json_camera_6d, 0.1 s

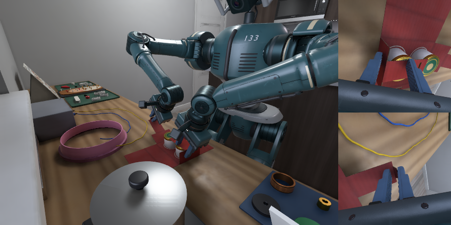R -70 22 738, -39 39 84, -39 -89 23, 13. L 48 118 555, -21 71 67, -50 -67 55, 44. Base. Camera 1147, -3 -93 -38
{"right": {"position": [-0.070, 0.022, 0.738], "rotation": [-0.835, 0.233, -0.498, -0.388, -0.892, 0.233], "gripper": 0.013}, "left": {"position": [0.048, 0.118, 0.555], "rotation": [-0.838, 0.225, -0.497, -0.504, -0.670, 0.545], "gripper": 0.044}, "base": [0.000, 0.000, 0.000]}

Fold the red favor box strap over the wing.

{"right": {"position": [-0.070, 0.022, 0.738], "rotation": [-0.835, 0.236, -0.496, -0.390, -0.891, 0.233], "gripper": 0.014}, "left": {"position": [0.049, 0.120, 0.556], "rotation": [-0.839, 0.228, -0.495, -0.505, -0.666, 0.549], "gripper": 0.044}, "base": [0.000, 0.000, 0.000]}
